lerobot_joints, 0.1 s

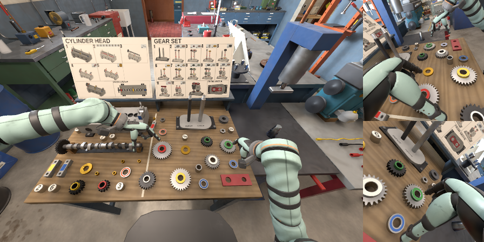R joints 8 17 0 144 64 -136 67, 370 -243 83, 0 0 -100, 100 0 0, 60, tips 13 -11 103, 13 88 104, 5 37 62. L joints 68 73 -69 114 135 -53 2, 391 126 133, -43 -25 -87, -50 87 0, 61, tips 13 11 103, 13 -89 104, 5 -36 63. Torso joints 246. Base. Head -1 41. Camera 140 -2 549, 66 -2 -75, -2 -100 0
{"right_j1.pos": 8.3, "right_j2.pos": 16.7, "right_j3.pos": 0.0, "right_j4.pos": 144.0, "right_j5.pos": 63.5, "right_j6.pos": -136.1, "right_j7.pos": 66.6, "right_grip.pos": 75, "right_thumb_x.pos": 12.7, "right_thumb_y.pos": -10.6, "right_thumb_z.pos": 103.2, "right_index_x.pos": 12.8, "right_index_y.pos": 87.6, "right_index_z.pos": 104.3, "right_middle_x.pos": 5.3, "right_middle_y.pos": 36.6, "right_middle_z.pos": 62.3, "left_j1.pos": 67.7, "left_j2.pos": 72.9, "left_j3.pos": -68.5, "left_j4.pos": 114.4, "left_j5.pos": 135.0, "left_j6.pos": -53.3, "left_j7.pos": 2.4, "left_grip.pos": 75, "left_thumb_x.pos": 12.8, "left_thumb_y.pos": 10.6, "left_thumb_z.pos": 103.2, "left_index_x.pos": 13.3, "left_index_y.pos": -88.9, "left_index_z.pos": 103.9, "left_middle_x.pos": 5.2, "left_middle_y.pos": -36.4, "left_middle_z.pos": 62.7, "t1.pos": 245.6, "forward.pos": 0.0, "left.pos": 0.0, "turn_left.pos": 0.0, "pan.pos": -1.3, "tilt.pos": 41.3}

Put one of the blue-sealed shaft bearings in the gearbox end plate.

{"right_j1.pos": 8.3, "right_j2.pos": 16.7, "right_j3.pos": 0.0, "right_j4.pos": 144.0, "right_j5.pos": 63.5, "right_j6.pos": -136.0, "right_j7.pos": 66.6, "right_grip.pos": 75, "right_thumb_x.pos": 12.6, "right_thumb_y.pos": -10.3, "right_thumb_z.pos": 103.3, "right_index_x.pos": 13.2, "right_index_y.pos": 89.0, "right_index_z.pos": 104.2, "right_middle_x.pos": 5.6, "right_middle_y.pos": 36.3, "right_middle_z.pos": 62.5, "left_j1.pos": 68.5, "left_j2.pos": 73.1, "left_j3.pos": -69.6, "left_j4.pos": 114.5, "left_j5.pos": 135.4, "left_j6.pos": -52.8, "left_j7.pos": 1.7, "left_grip.pos": 75, "left_thumb_x.pos": 12.7, "left_thumb_y.pos": 10.3, "left_thumb_z.pos": 103.3, "left_index_x.pos": 13.1, "left_index_y.pos": -89.0, "left_index_z.pos": 104.2, "left_middle_x.pos": 5.6, "left_middle_y.pos": -36.1, "left_middle_z.pos": 62.4, "t1.pos": 245.8, "forward.pos": 0.1, "left.pos": 0.1, "turn_left.pos": 0.0, "pan.pos": -1.3, "tilt.pos": 41.3}
